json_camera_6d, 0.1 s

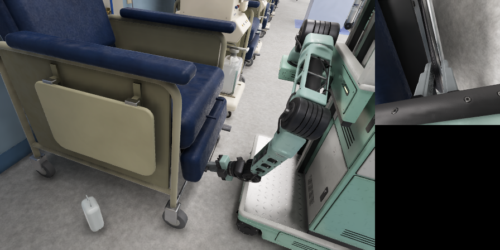R 89 192 1036, -80 2 60, 35 84 43, 16. Camera 951, 6 -81 -59
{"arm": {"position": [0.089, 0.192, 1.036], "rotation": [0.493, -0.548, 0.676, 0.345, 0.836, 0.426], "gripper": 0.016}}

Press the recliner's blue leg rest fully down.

{"arm": {"position": [0.061, 0.182, 1.041], "rotation": [0.490, -0.533, 0.690, 0.263, 0.845, 0.466], "gripper": 0.000}}
